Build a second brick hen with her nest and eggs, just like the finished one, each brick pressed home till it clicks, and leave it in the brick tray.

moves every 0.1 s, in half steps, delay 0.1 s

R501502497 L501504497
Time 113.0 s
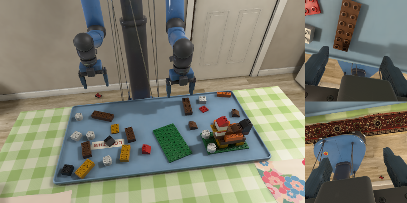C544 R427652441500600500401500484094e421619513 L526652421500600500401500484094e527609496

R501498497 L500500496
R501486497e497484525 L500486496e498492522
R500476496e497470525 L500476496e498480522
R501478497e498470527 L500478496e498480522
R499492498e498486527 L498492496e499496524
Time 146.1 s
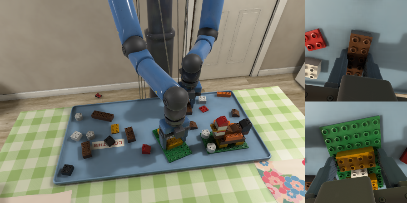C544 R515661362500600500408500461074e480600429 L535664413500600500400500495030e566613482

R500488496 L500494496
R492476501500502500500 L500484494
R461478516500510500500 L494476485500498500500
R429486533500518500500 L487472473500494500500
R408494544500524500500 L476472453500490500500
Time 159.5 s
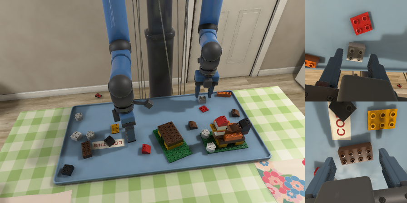C544 R472657374500600500471500596079e462610449 L554657422500600500400500504046e568612496

R503532497498498501500
R501530497
R501524497
R500518496
R500512496500500500460
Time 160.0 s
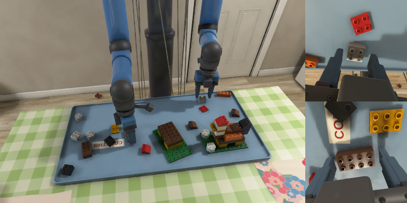C544 R472663374500600499470501595079e462611450 L554657422500600500400500504046e568612496

R500508496500500500460
R500506496500500500460
R500504496500500500460
R500504496500500500490
R500504496500500500490
R501502497502500499490
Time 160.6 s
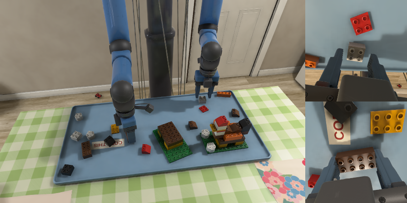C544 R472664374500600499470501595062e462611450 L554657422500600500400500504046e568612496

R503488497
R510470494
R539456484501498502500
R570450475501496502500
R597458467500494500500
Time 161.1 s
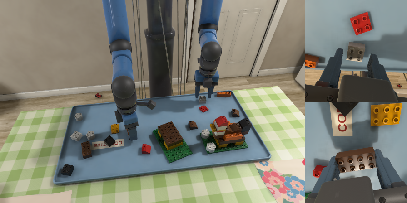C544 R478655373500600500469500595062e465609445 L554657422500600500400500504046e568612496

R612470462502492499500
R612482462502492499500
R603492466501494497500
R587500470499496498500
R568506476499496498500
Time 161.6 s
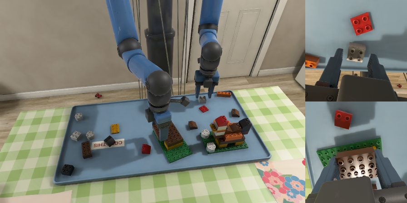C544 R507648364500600501463499593062e477602431 L554657422500600500400500504046e568612496

R543512482
R521518489
R508516492
R504508494500498500500
hold
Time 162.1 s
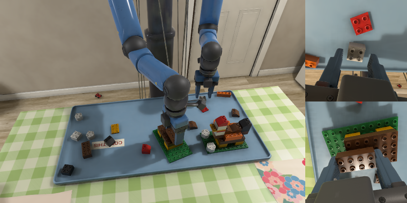C544 R515650362500600500462500592062e480600429 L554657422500600500400500504046e568612496

R500504496
hold
R502506495 L501506497500498500500
R507508495 L501510497
R505510496 L499514498
R502510495 L499516498
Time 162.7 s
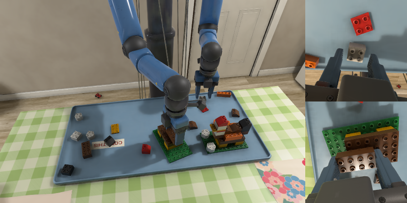C544 R516650362500600501461500592062e480600429 L554658422500600500400500503046e568612496

R500512494 L501518497
R500512494 L501520497
R500512496 L499520498
R502516499 L498518496
R501526497 L500514496
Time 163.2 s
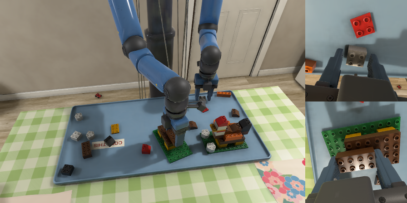C544 R515652362500600500461500592062e480600429 L554662423500600500400500504046e569612497

R502534495 L500510496
R502532495 L500508496
R500528496
R500518496
R500506496
